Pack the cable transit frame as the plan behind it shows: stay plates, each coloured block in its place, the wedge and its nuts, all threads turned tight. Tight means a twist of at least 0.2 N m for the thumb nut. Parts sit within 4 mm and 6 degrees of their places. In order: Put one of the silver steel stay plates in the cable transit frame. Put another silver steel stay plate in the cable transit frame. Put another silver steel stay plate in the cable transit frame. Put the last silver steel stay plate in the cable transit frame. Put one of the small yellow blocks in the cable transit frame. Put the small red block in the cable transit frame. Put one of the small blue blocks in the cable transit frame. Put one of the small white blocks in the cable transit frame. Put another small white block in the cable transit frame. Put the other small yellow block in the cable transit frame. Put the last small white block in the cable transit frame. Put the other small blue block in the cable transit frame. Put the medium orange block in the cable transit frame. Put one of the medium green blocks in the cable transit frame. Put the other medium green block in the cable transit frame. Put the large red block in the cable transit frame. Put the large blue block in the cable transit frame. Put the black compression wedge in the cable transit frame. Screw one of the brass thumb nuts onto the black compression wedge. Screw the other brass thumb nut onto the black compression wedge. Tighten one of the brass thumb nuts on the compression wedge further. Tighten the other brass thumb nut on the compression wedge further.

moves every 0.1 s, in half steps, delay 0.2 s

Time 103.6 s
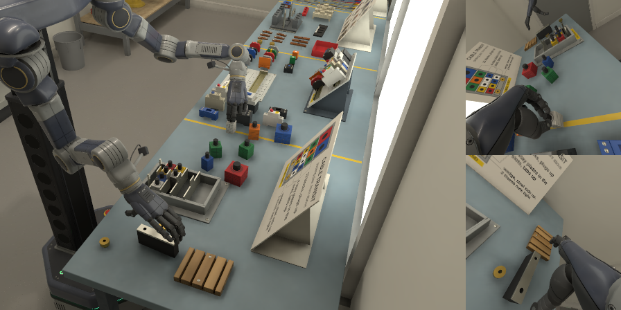C539 R457715436496600492590500457096t515464606i521630607m504630608r488631605l469624585e389703496 L512722580500600500504500600008t515466625i524444626m507443626r490460566l478461560e446680634

Lt501492497i499501498m499503498r500499498l501499498
L497496501t501490496i499502498m499504497r500500497
L498476499t500493498m500503498l501499497
L496452499t500493498i499504499m500505498r500500497
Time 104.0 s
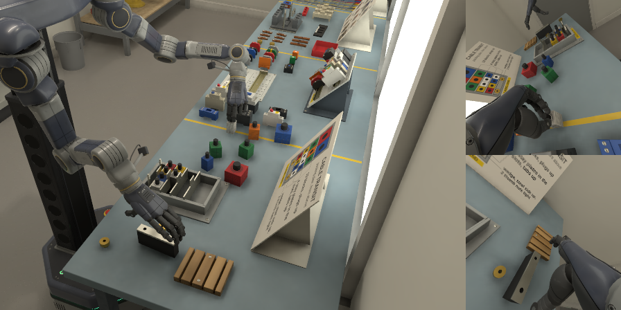C539 R457715436496600492590500457096t515464606i521630607m504630608r488631605l469624585e389703496 L512722580500600500504500600006t516465624i524444625m506443625r490459564l479461558e446680634

L493426495r500500497l500500498e518474515
L491410488i499504499r500500497l500500498e522466516
L480414467t500492498i499505499r500500497l500500498e521474508
L467430443l500499498e518486496
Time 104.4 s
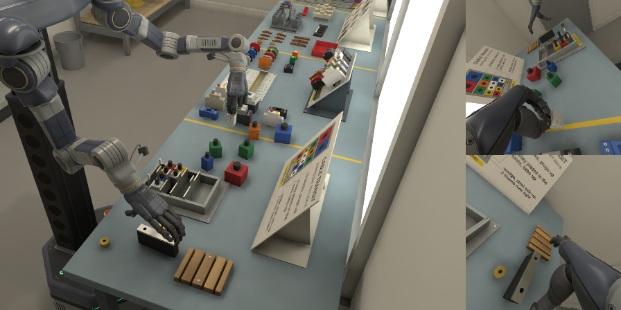C539 R457715436496600492590500457096t515464606i521630607m504630608r488631605l469624585e389703496 L511707579500600500504500600006t516465624i524444625m506443625r490460561l479460555e449675637

L457458425500498500500r500499497l500499498e513500488
L451482414i499504498l500499498
L449496411500498500500
L449498411500496500500t500491497r500499498l500499498
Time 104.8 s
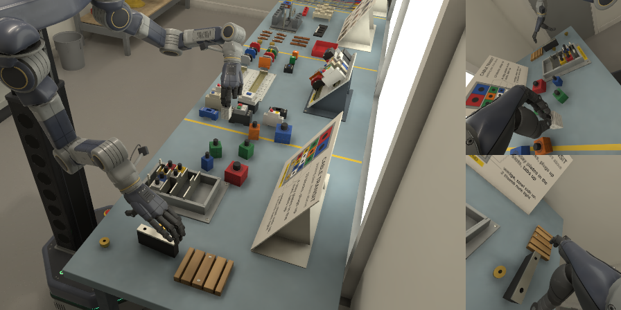C539 R457715436496600492590500457096t515464606i521630607m504630608r488631605l469624585e389703496 L503697564500600500503500600006t515465624i524445625m506443625r490459558l478459553e452674635

L449498413e515510471
L447500412e518506468
L448500411498498499500r499498499e522506463
L449498411
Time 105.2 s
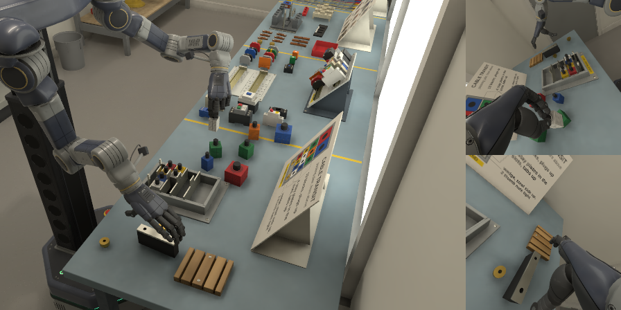C539 R457715436496600492590500457096t515464606i521630607m504630608r488631605l469624585e389703496 L492697545500600501501499600006t515465624i523445625m506443625r490458556l478458551e455677628

L449498413500498500500
L449498413500498500500
L449500411498498499500
L449500411498498499500e528494440
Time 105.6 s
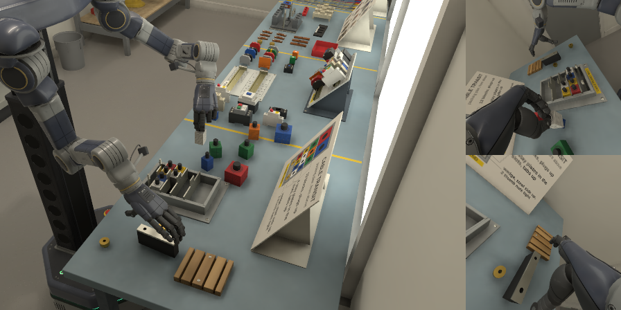C539 R457715435496600492590500457096t515464606i521630607m504630608r488631605l469624585e389703496 L481697525500600501500499600006t515465624i523445625m506443625r490457555l478458551e461677617

L449498413499496502500e528488436
L451498414e525488430
L451498414498498499500e520490427
L451502418t499492498e513490428
